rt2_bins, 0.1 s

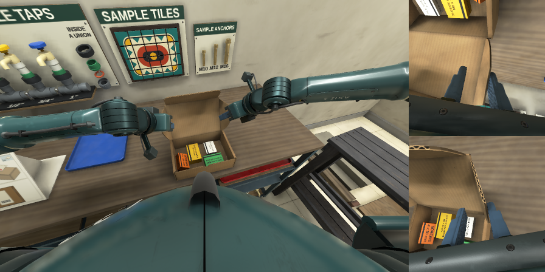R 500 -84 966, 48 44 -76, 55 -82 -13, 34. L 444 137 966, 63 -15 -76, 8 99 -13, 34. Base. Head 0 50. Camera 107 0 1313, 64 0 -77, 0 -100 0

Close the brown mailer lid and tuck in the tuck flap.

0 125 121 138 126 126 139 158 123 131 136 126 131 132 160 128 128 128 128 128
